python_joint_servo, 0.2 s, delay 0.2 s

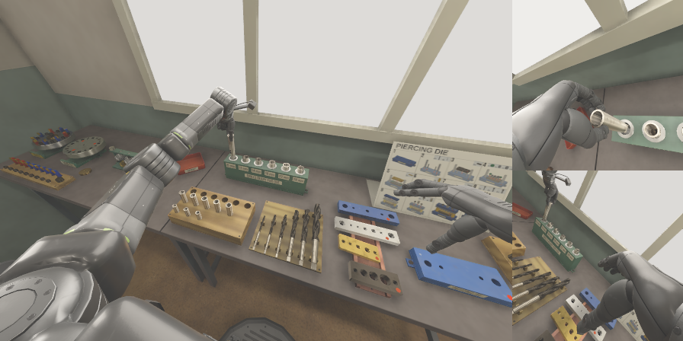R joints 90 85 -78 136 -100 42 -150, 387 -208 314, 24 29 -93, 81 46 36, 96, tips 15 -12 123, 21 106 124, 4 106 125, -13 107 122, -28 104 102. L joints 76 34 -51 56 35 -80 45, 671 391 232, 0 0 -100, -83 -55 -1, 22, tips 15 -28 124, 25 -64 125, 7 -65 125, -10 -43 56, -22 -41 51. Torso joints 373. Base. Head 21 41. Camera 72 31 625, 70 28 -66, 36 -93 0
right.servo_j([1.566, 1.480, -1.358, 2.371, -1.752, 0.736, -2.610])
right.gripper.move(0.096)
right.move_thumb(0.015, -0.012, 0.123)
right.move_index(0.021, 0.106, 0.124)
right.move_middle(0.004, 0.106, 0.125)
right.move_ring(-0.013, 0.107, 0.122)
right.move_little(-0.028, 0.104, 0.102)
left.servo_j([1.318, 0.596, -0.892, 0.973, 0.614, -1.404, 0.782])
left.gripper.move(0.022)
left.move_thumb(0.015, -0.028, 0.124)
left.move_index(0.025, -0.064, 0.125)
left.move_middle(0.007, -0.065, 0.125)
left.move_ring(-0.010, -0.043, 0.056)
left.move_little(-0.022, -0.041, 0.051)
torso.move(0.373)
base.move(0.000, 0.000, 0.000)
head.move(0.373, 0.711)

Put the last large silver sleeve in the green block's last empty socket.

right.servo_j([1.565, 1.480, -1.360, 2.371, -1.755, 0.734, -2.609])
left.servo_j([1.267, 0.607, -0.929, 0.979, 0.621, -1.339, 0.822])
left.gripper.move(0.006)
left.move_thumb(0.019, -0.057, 0.114)
left.move_index(0.021, -0.048, 0.120)
left.move_middle(0.006, -0.051, 0.119)
left.move_ring(-0.010, -0.042, 0.056)
left.move_little(-0.021, -0.041, 0.052)
head.move(0.375, 0.711)
